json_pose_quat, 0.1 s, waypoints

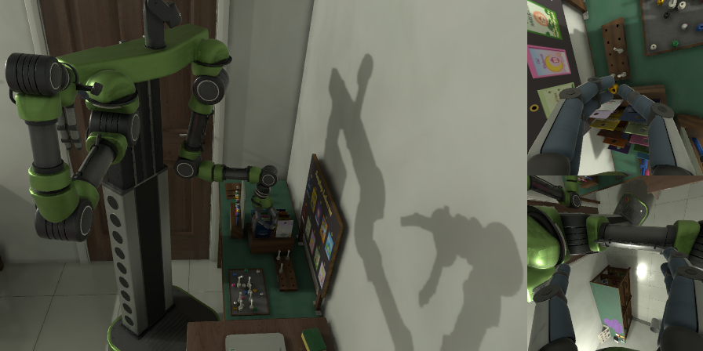R 188 -405 1668, -23 36 -90, 56 -71 -43, 126, tips 0 -75 146, 12 74 147, -12 74 147. L 354 314 940, 47 1 -88, -82 -37 -44, 5, tips 0 12 146, 12 -10 147, -12 -9 147. Base. Camera 1021 -939 2165, -42 71 -56, 83 55 9
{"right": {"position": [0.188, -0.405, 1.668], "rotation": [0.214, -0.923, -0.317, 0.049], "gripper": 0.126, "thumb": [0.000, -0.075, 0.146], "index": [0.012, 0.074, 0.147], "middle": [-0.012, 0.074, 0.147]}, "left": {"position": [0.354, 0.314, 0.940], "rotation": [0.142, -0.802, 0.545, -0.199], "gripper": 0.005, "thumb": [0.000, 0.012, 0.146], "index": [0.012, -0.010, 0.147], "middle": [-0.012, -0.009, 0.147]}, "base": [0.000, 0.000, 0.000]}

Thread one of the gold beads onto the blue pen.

{"right": {"rotation": [0.212, -0.922, -0.319, 0.050]}, "left": {"position": [0.315, 0.393, 0.960], "rotation": [0.169, -0.745, 0.613, -0.201], "gripper": 0.000, "thumb": [0.000, 0.009, 0.145], "index": [0.012, -0.007, 0.147], "middle": [-0.012, -0.007, 0.146]}}
